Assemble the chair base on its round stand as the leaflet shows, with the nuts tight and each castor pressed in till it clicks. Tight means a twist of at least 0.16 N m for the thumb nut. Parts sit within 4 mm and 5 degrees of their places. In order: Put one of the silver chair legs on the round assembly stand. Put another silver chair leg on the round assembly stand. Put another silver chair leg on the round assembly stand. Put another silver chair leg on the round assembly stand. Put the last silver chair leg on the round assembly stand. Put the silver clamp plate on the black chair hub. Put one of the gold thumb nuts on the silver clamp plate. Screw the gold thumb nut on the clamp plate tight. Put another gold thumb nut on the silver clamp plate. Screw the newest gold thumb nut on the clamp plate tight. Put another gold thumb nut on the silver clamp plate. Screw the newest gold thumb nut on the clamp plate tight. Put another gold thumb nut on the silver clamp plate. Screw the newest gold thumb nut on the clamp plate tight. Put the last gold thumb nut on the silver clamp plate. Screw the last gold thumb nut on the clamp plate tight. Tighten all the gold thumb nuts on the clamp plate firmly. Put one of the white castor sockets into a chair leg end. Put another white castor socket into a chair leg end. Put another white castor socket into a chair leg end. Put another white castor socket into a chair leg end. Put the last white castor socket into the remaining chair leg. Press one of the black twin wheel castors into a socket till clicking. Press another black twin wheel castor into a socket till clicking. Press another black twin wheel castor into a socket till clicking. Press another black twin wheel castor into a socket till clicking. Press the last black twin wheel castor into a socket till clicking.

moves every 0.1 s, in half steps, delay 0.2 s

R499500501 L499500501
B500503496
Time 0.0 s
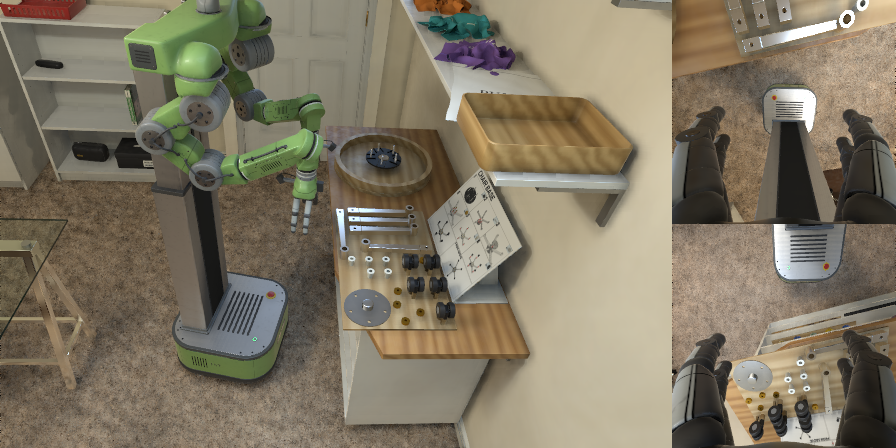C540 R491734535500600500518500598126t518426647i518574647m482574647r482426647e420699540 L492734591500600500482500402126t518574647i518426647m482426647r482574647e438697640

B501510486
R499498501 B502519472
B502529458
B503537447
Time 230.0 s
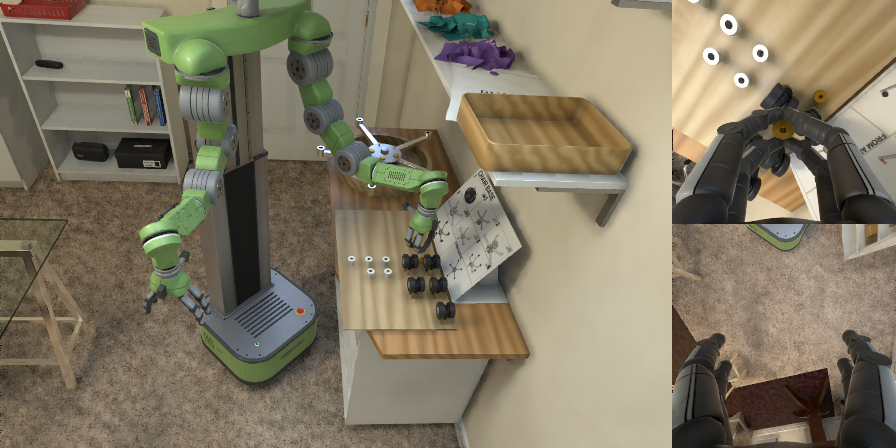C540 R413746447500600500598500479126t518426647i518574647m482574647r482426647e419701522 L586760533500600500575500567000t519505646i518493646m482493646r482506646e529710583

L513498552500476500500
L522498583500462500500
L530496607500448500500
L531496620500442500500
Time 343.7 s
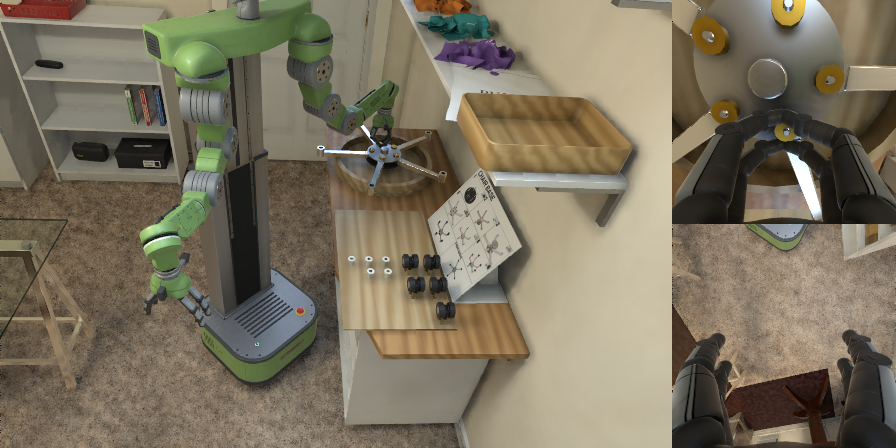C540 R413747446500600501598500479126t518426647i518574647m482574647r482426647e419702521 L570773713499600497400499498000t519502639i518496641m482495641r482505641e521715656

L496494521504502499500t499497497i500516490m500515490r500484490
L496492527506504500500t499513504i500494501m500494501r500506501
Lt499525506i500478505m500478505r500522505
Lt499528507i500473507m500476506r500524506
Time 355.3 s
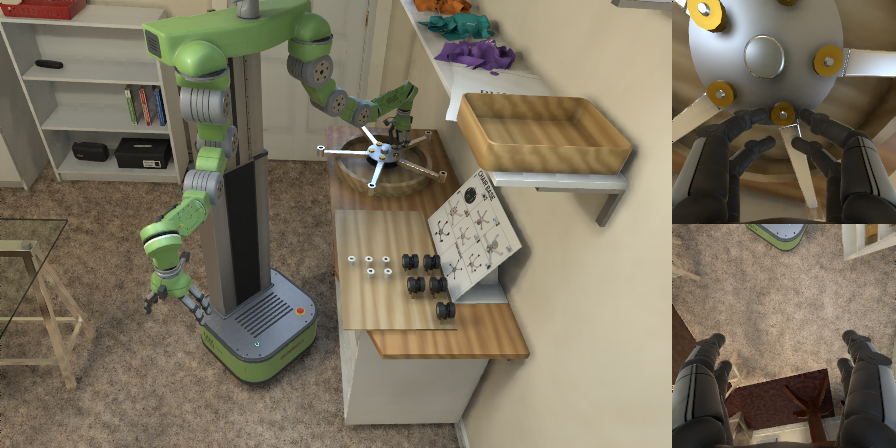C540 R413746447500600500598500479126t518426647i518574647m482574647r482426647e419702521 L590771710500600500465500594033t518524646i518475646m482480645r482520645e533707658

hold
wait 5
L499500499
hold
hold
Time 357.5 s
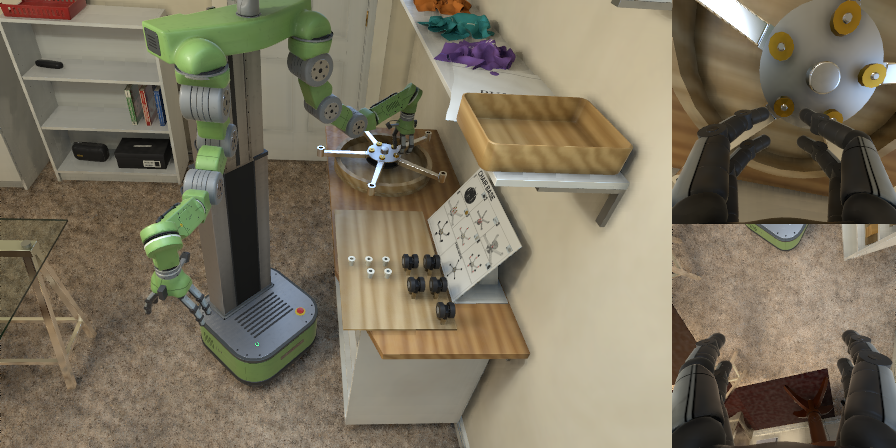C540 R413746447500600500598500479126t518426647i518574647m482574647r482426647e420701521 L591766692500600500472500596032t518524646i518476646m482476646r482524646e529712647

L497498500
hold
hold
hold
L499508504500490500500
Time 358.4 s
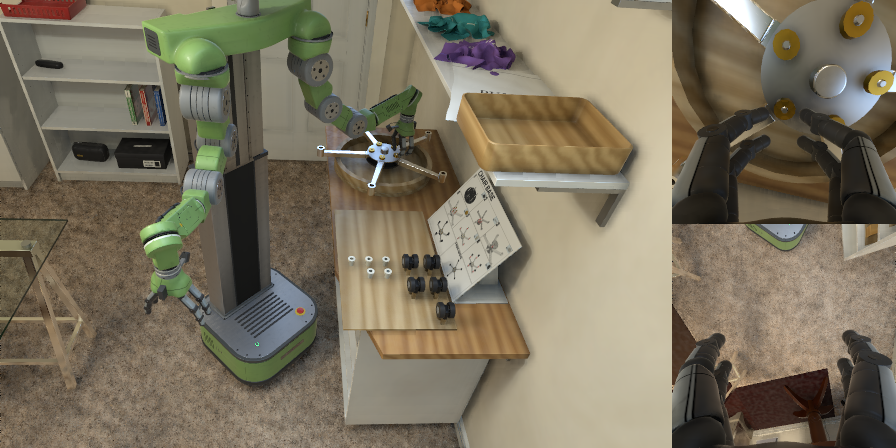C540 R413746447500600500598500479126t518426647i518574647m482574647r482426647e419701521 L591769693500600500464500593032t518524646i518476646m482476646r482524646e529712647

hold
hold
hold
Lt500495500i500505500m500505500r500495500
Lt500489500i500511500m500510500r500490500
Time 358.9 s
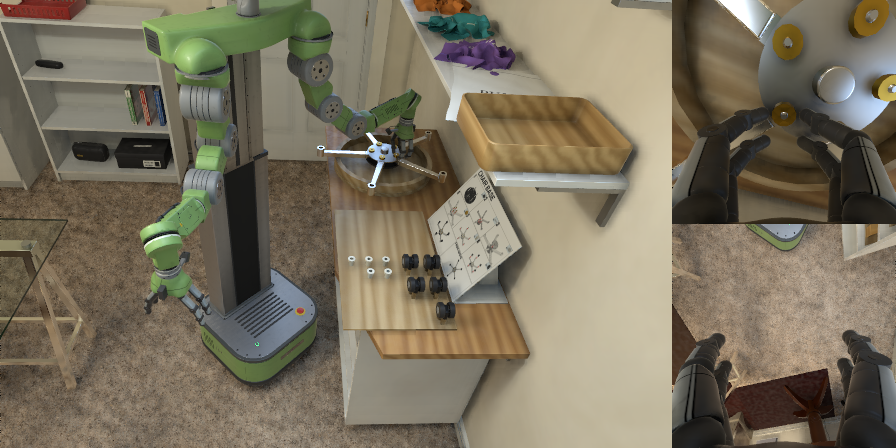C540 R413746447500600500598500479126t518426647i518574647m482574647r482426647e419701521 L591771693500600500463500593032t518524646i518476646m482476646r482524646e529713647

Lt500489500i500512500m500511500r500489500
Lt500499499i500505498m500503499r500497499
L497500500t500496497i500510495m500504497r500496497
Lt500488496i500518494m500510496r500490496
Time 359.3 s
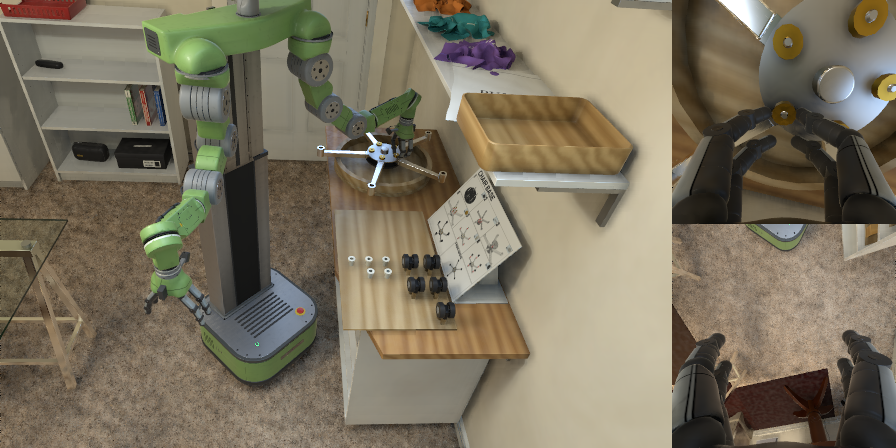C540 R413746447500600500598500479126t518426647i518574647m482574647r482426647e419701521 L591771693500600500463500593025t518519648i518478648m482485646r482515646e529713647

Lt500487496m500512496r500488496
Lt500486496i500517495m500510497r500490497
L497498500i500519494m500507498r500493498
Lt500485495i500520493m500507498r500494498
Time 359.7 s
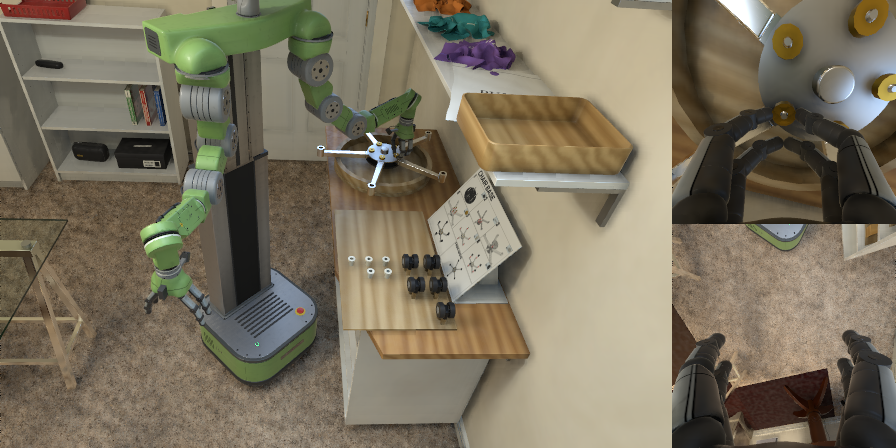C540 R413746447500600500598500479126t518426647i518574647m482574647r482426647e420701521 L591771693500600500463500593021t518518647i518481647m482494643r482506643e529713647

Li500522492m500508497r500492497
Lt500484494i500523491m500509496r500491496
Lt500483493i500524490m500510495r500490495
Lt500482492i500525489m500511494r500489494
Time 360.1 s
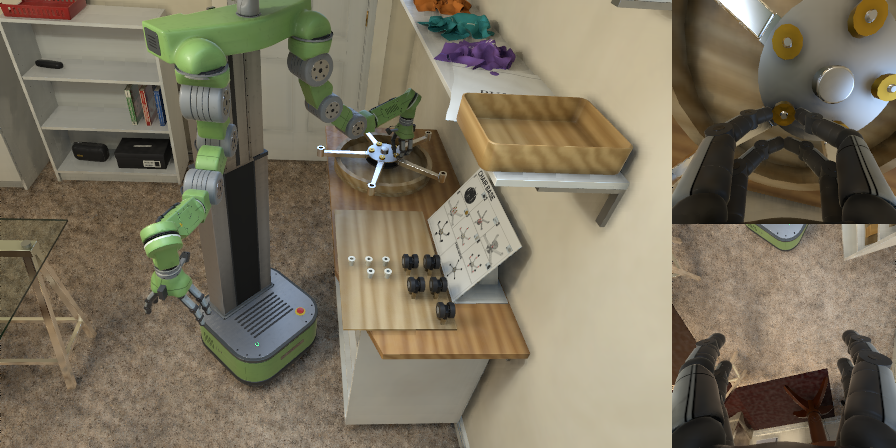C540 R413746447500600500598500479126t518426647i518574647m482574647r482426647e419701521 L591771693500600500463500593021t518518647i518481647m482494643r482506643e529713647

L499498499500510500500t500481492i500526489m500512494r500488494
L499498496500530500500t500480492i500528488m500513493r500487494
L499498493500542500500t500480491i500529487m500514492r500486493
L500498492500546500500t500479491i500530486m500515492r500485492
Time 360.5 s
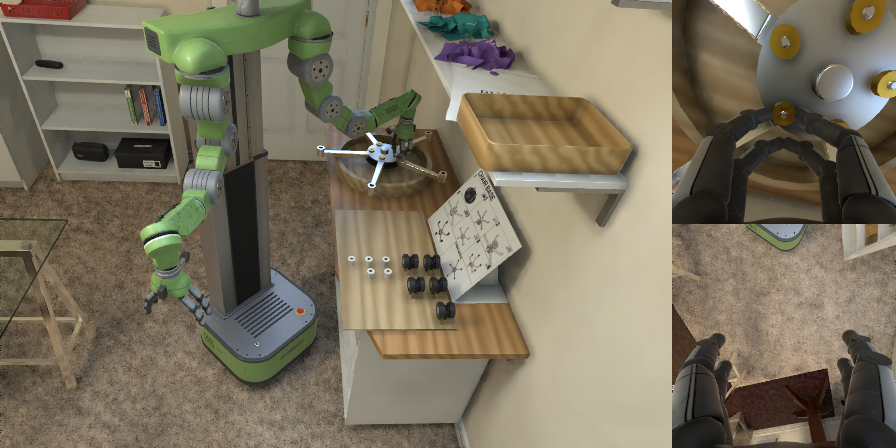C540 R413746447500600500598500479126t518426647i518574647m482574647r482426647e419701521 L591771692500600500477500597020t518517647i518481647m482495643r482506643e529713647

L499498493500536500500t500478490i500531485m500516491r500484491
L496498496500518500500i500532484m500517490r500483490
L496498499t500476489i500533484m500518490r500482490
Li500535483m500519489r500481489
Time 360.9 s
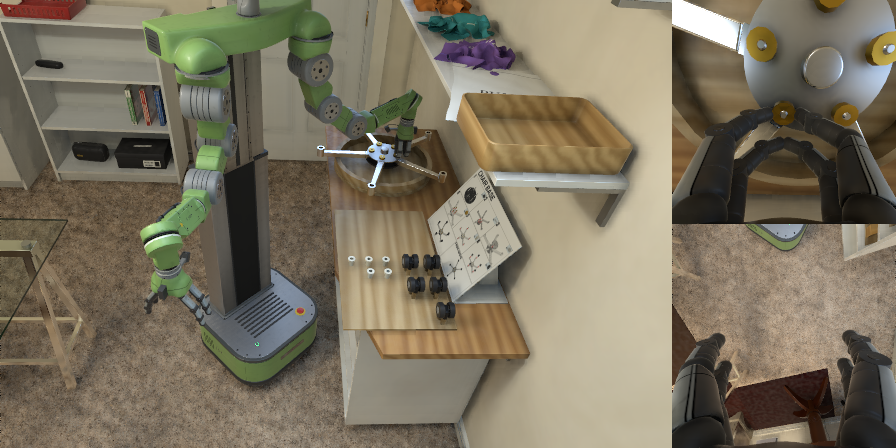C540 R413746447500600500598500479126t518426647i518574647m482574647r482426647e420701521 L591771691500600500498500600020t518517647i518481647m482495643r482505642e529713646

Lt500475488i500536482m500520488r500480488
L496498499500506500500t500474487i500537480m500521487r500479487
L494498497500516500500t500473487i500537480m500522487r500478487
L493498496500524500500t500473486i500538479m500523485r500477486
L493498496500526500500t500472486i500539478m500524485r500476485
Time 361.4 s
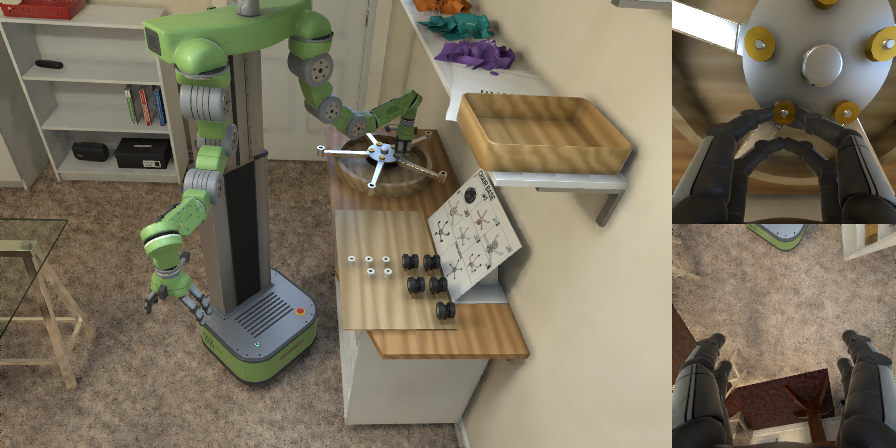C540 R413746447500600500598500479126t518426647i518574647m482574647r482426647e419701521 L592771691500600500502500600019t518517647i518482647m482495642r482505642e529713646

L491498497500520500500t500472485i500540477m500525484r500475484
L492498500500510500500t500471484i500541476m500526483r500474483
Lt500470484i500542475m500527482
Lt500470483i500543474m500528481r500473482
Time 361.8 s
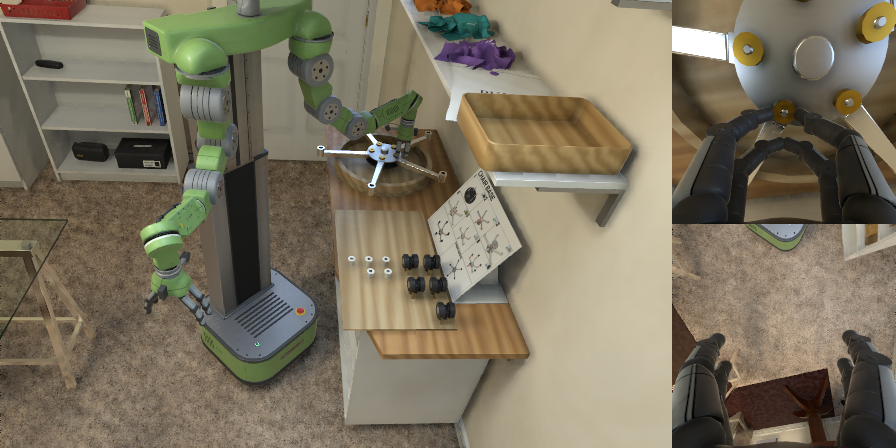C540 R413746447500600500598500479126t518426647i518574647m482574647r482426647e419701521 L592771690500600500518500598019t518517647i518482647m482495642r482505642e529713646

L494498500t500469483i500544473m500529480r500472481
L494498500500508500500
L494498497500522500500
L493498496500524500500
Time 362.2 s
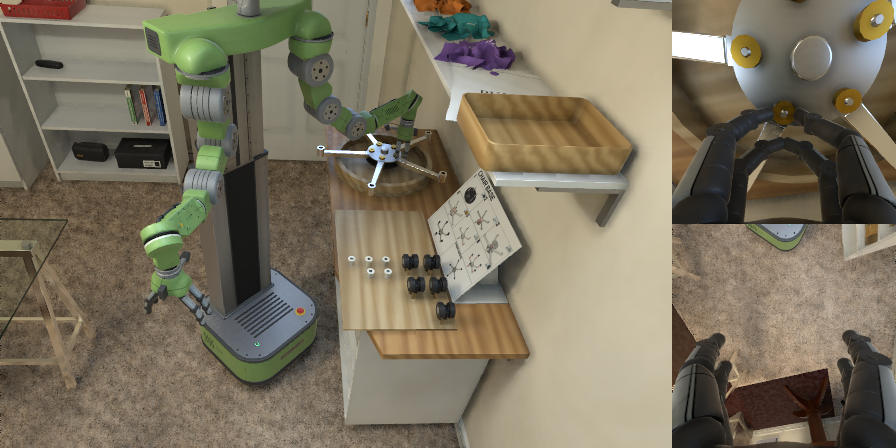C540 R413746447500600500598500479126t518426647i518574647m482574647r482426647e419701521 L592771690500600500521500598018t518516646i518482647m482495642r482505642e528713646

hold
hold
L497498500500500500500
hold
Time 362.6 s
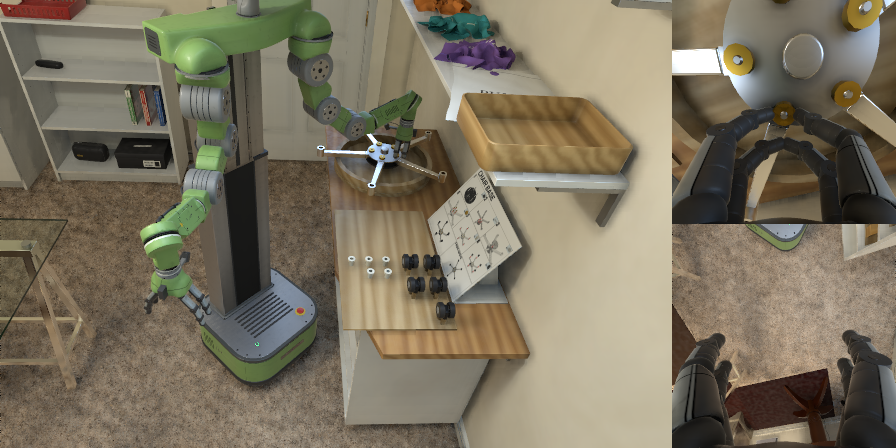C540 R413746447500600500598500479126t518426647i518574647m482574647r482426647e420701521 L591771690500600500532500595018t518516646i518482647m482495642r482505642e528713645

L496498499500506500500
L494498497500516500500
L494498497500524500500
L494498497500528500500
L494498497500522500500
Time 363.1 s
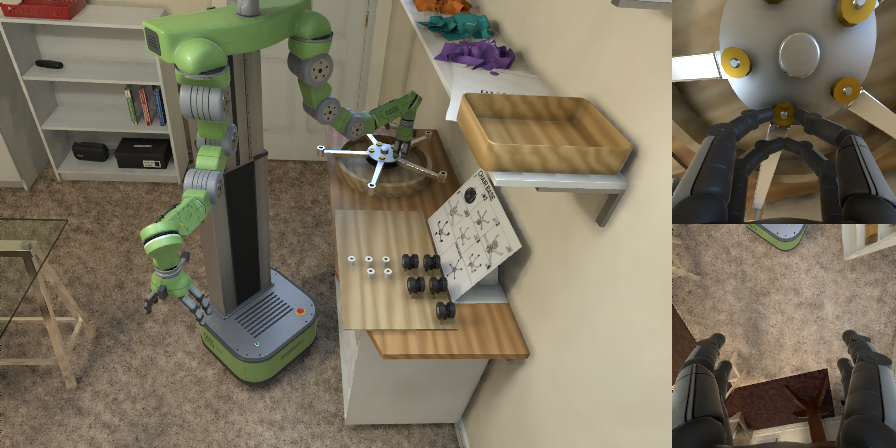C540 R413746447500600500598500479126t518426647i518574647m482574647r482426647e419701521 L591771689500600500542500591018t519516646i518482647m482495642r482505642e528713645

hold
L496498499500504500500
hold
hold
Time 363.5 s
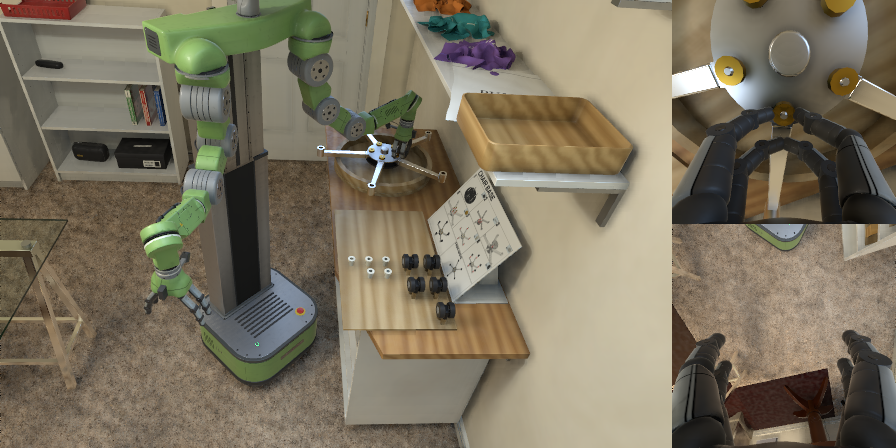C540 R413746447500600500598500479126t518426647i518574647m482574647r482426647e419701521 L591771689500600500551500586018t519516646i518482647m482495642r482505642e528713645

L494498497500516500500
L493498496500528500500
L494498497500520500500
hold
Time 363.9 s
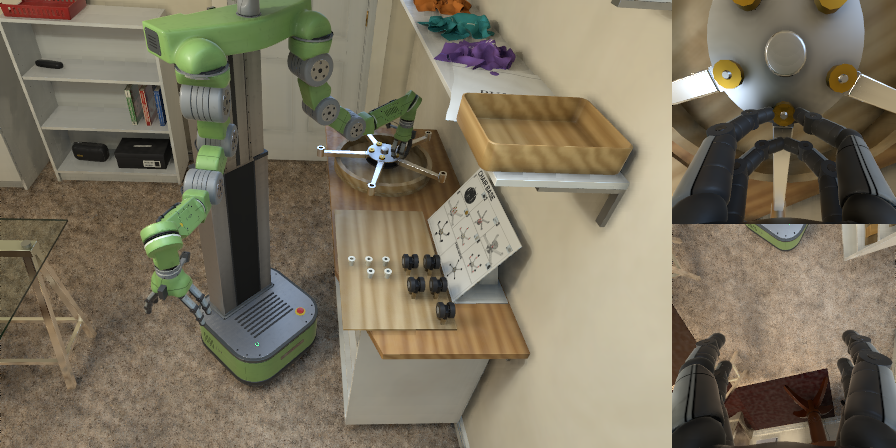C540 R413746447500600500598500479126t518426647i518574647m482574647r482426647e420701521 L590771688500600500561500579018t519516646i518483647m482495642r482505642e527713644

hold
Lt499475488i501535482m500523486r500477486
Lt500491497i500513496m500508496r500492496
Lt500501500i500500501m500499500r500501500
Lt500501500i500499500
Lt500501500i500498500m500499500r500501500
Lt500501500i500498500m500499500r500502500
Lt500505499i500495499m500493501r500508501
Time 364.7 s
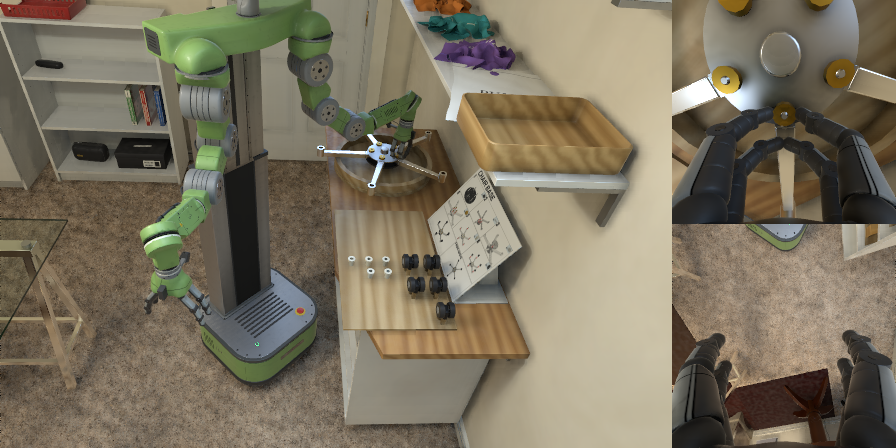C540 R413746447500600500598500479126t518426647i518574647m482574647r482426647e419701521 L590771688499600500562500578023t519520647i518480647m482493643r482507643e527713644

Lt499507499i500493499m500487502r500513502
Li500493499m500486503r500513503
Lt499501500i500498500m500489502r500510502
hold
Lm500497501r500503501
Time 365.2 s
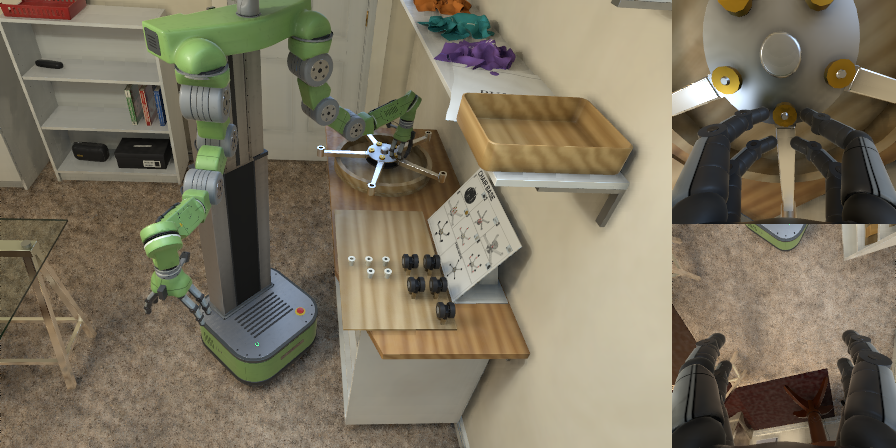C540 R413746447500600500598500479126t518426647i518574647m482574647r482426647e419701521 L590771688499600500562500578036t518526646i518474646m482481645r482519645e527713644

Li500501500m500498501r500502501
hold
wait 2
L497480500
L494464497499502499500
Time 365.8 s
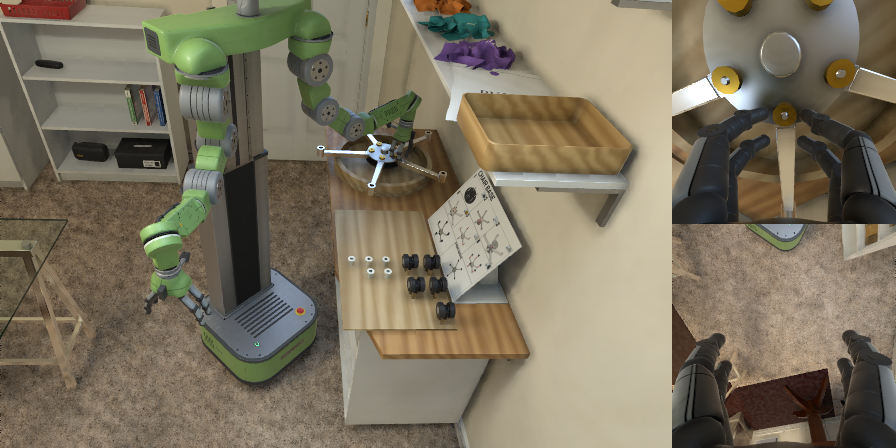C540 R413746447500600500598500479126t518426647i518574647m482574647r482426647e419701521 L590771688500600500562500578034t518525646i518475647m482476647r482524647e527713644

L476470490499512499500
L455484484500522500500
L443494478500528500500
L442498477500530500500
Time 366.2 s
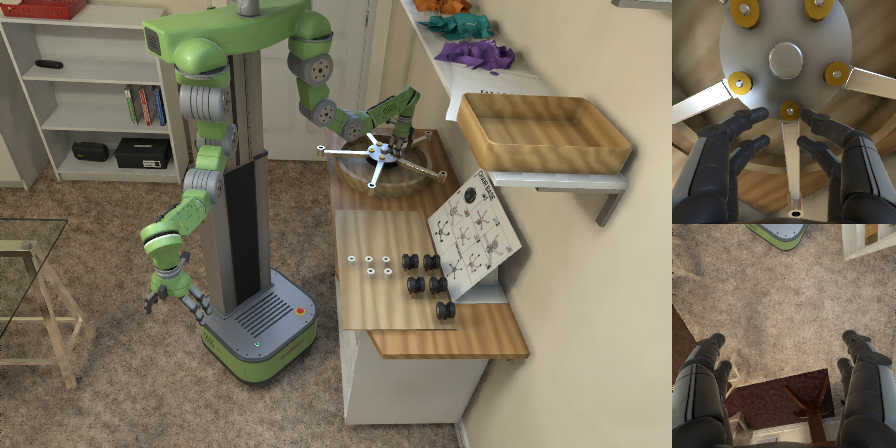C540 R413746447500600500598500479126t518426647i518574647m482574647r482426647e420701521 L585766686500600500568500573034t518525646i518475647m482476647r482524647e523714642

L446500478500526500500
L457500484499522501500
L474500492
L491500497499504501500
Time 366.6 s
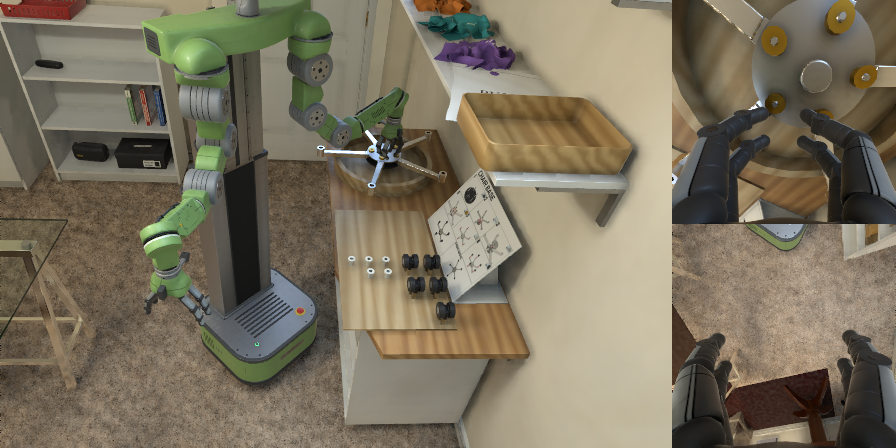C540 R413746447500600500598500479126t518426647i518574647m482574647r482426647e420701521 L574765682501600500582499558034t518525646i518475647m482476647r482524647e514718636

L497500500
hold
hold
hold
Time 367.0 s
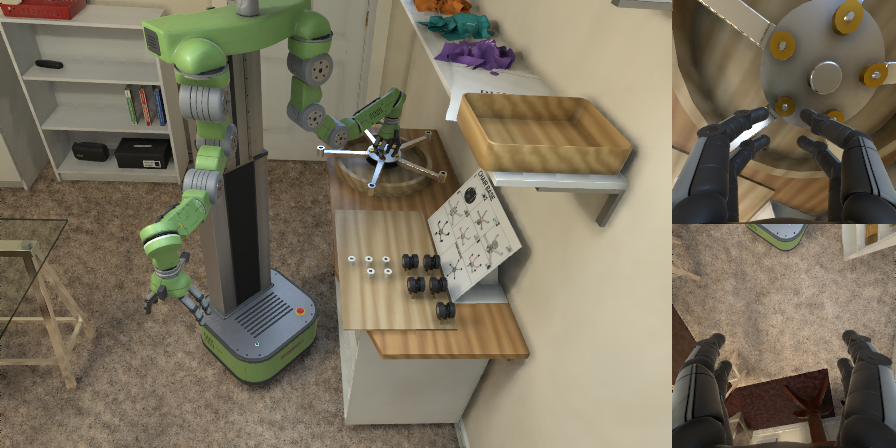C540 R413746447500600500598500479126t518426647i518574647m482574647r482426647e419701521 L573766681500600499583500556034t518525646i518475647m482476647r482524647e513718636

L499510501503506500500
L499520501503512500500
L499526501500510500500
L497524503
L499514501
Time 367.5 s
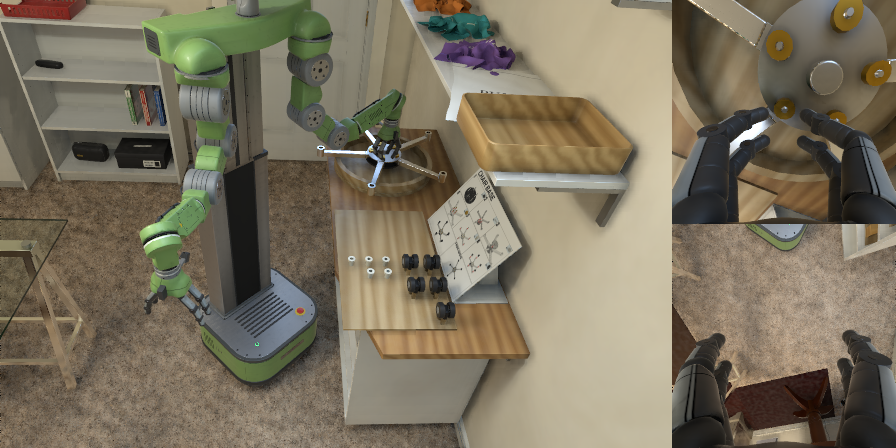C540 R413746447500600500598500479126t518426647i518574647m482574647r482426647e419701521 L573769681500600500586500551034t518525646i518475647m482476647r482524647e512719635

L499504501
hold
hold
hold
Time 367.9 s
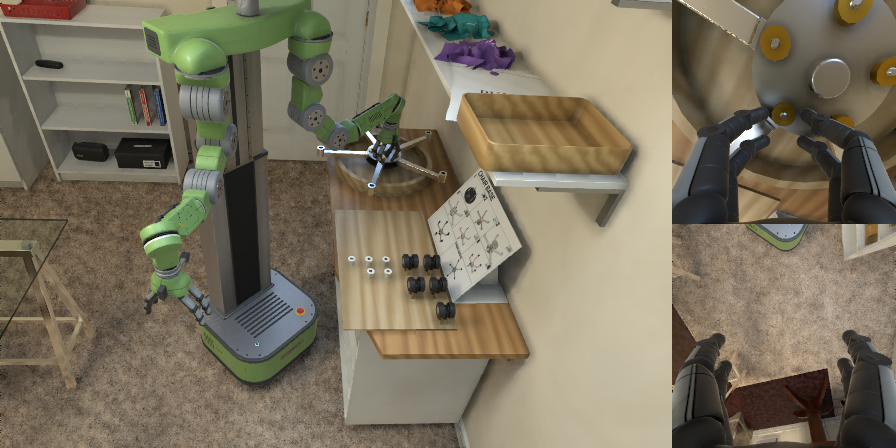C540 R413746447500600500598500479126t518426647i518574647m482574647r482426647e419701521 L573771681500600500586500551034t518525646i518475647m482476647r482524647e512719635

hold
Lt500495500i500506500m500506500r500495500
L501498499t500489500i500511500m500512500r500489500
Lt500489500i500512500r500489500
Lt500498499i500505498m500505498r500495498
L497500500t500488494i500522490m500517491r500483491
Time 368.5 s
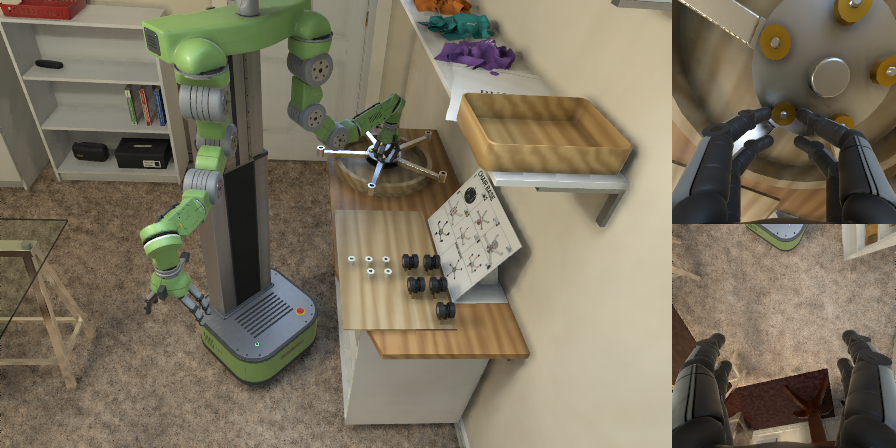C540 R413746447500600500598500479126t518426647i518574647m482574647r482426647e419701521 L573771681500600500586500551023t518518647i518479648m482484647r482516647e512719635

Lt500477487i500537479m500530481r500471482
Lt500471484i500541475m500532478r500468479
L499498501500502500500i500539476m500525483r500475484
L496498501500516500500t501470485i500542475m500527483r500473483
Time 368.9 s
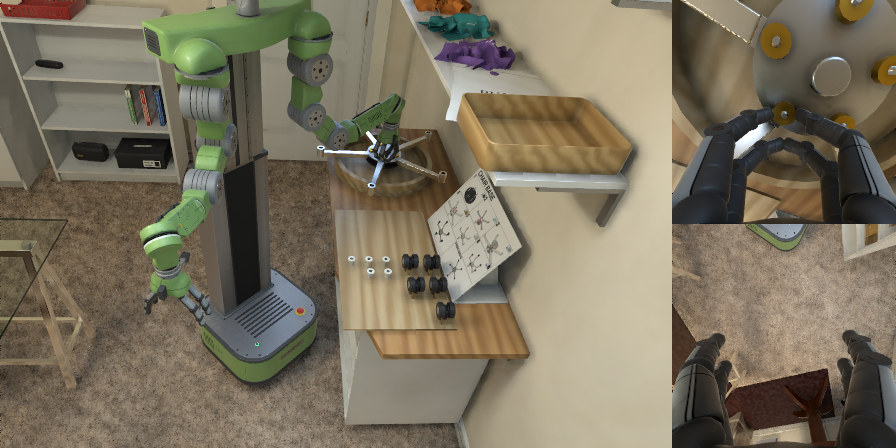C540 R413746447500600500598500479126t518426647i518574647m482574647r482426647e419701521 L573771681500600500586500551019t518517645i518482646m482495641r482505641e512719635

L492496503501530499500t501472485
L490496504501536499500t501473486
L490496507501536501500
L490496507501538501500
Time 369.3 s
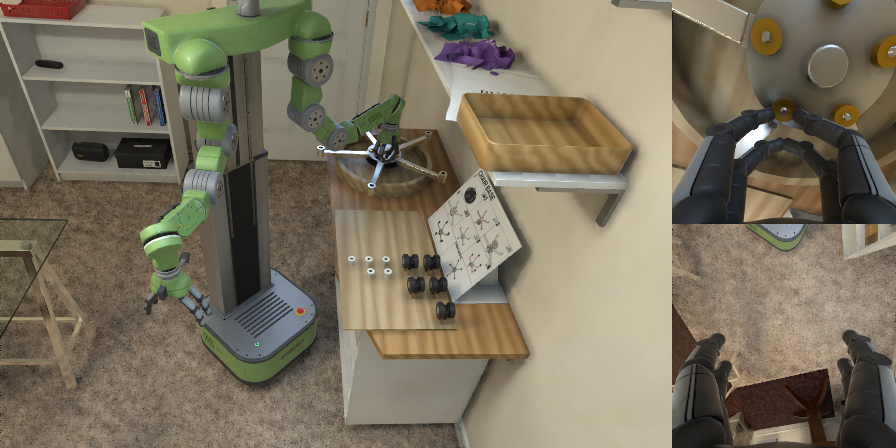C540 R413746447500600500598500479126t518426647i518574647m482574647r482426647e419701521 L573772680500600500594500535016t518515645i518483645m482495641r482505641e511719634

L492498509503536500500
L494498509501522499500
L496496510
hold
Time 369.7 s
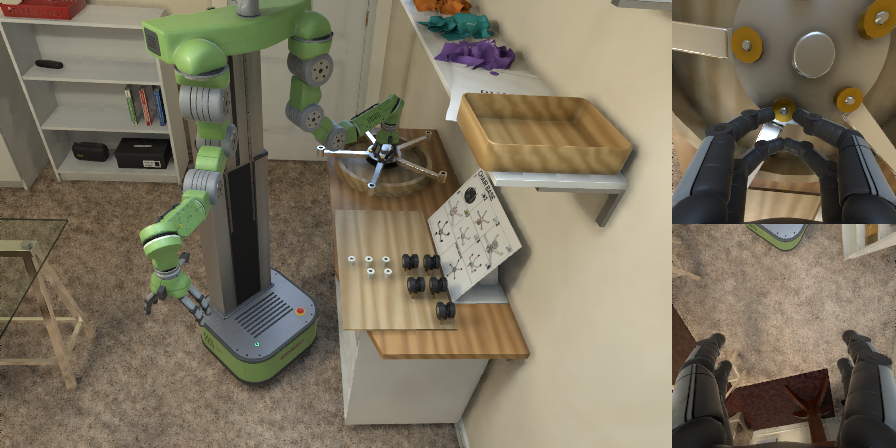C540 R413746447500600500598500479126t518426647i518574647m482574647r482426647e419701522 L571771679500600500599500513016t518516645i518483645m482495641r482505641e511719634

hold
L496498510503516500500
L493498510503530500500
L492496511503536500500
